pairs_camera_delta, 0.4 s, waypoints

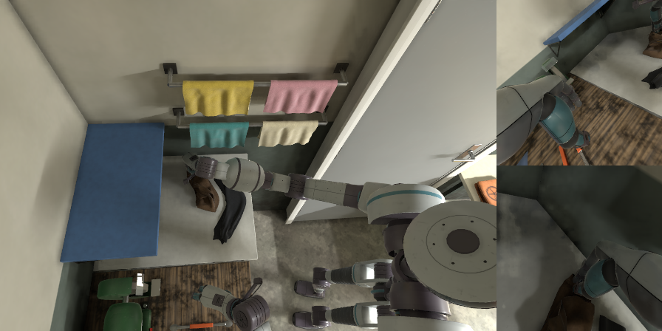R -274 28 1455, -11 45 89, -53 -78 34, 0, tips 21 46 154, 30 65 156, 6 62 155. L -124 484 1080, -14 46 87, 95 32 -2, 62, tips 21 -17 153, 30 -99 154, 6 -99 154. Base. Camera 2227, 8 -48 -87

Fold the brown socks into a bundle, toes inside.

R: position x=+1 y=+1 z=+1 thumb thumb_x=+3 thumb_y=+32 thumb_z=-13 index index_x=-2 index_y=-23 index_z=-10 middle middle_x=+1 middle_y=-10 middle_z=-5 | L: position x=+0 y=+0 z=+0 grip=-1 thumb thumb_x=+0 thumb_y=+0 thumb_z=+0 index index_x=+0 index_y=+0 index_z=+0 middle middle_x=+0 middle_y=+0 middle_z=+0 | base forward=+0 left=+0 turn_left=+0.0
